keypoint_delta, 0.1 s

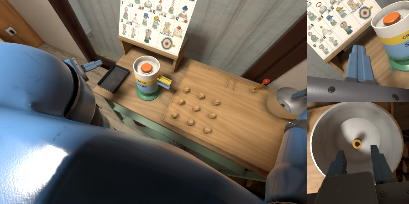R 762 558 298, 9 98 17, 89 -1 -46, 44. L -236 398 383, 71 21 67, 40 67 -63, 0. Base. Camera 693, 0 90 44, 100 0 0

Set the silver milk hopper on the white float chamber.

R497510502499500501499501501 L500500500502504497498498503 B500500500
